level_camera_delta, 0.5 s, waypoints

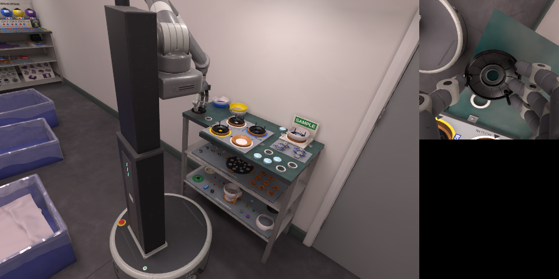R -15 604 1360, -1 100 1, 30 0 95, 64, tips 0 -47 176, 30 46 178, 0 41 177, -30 45 178. Base. Camera 674, 5 53 85, 100 -9 0

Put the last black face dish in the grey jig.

R614459363499522499485t500506499i500495499m500501500r500496499 B500500500
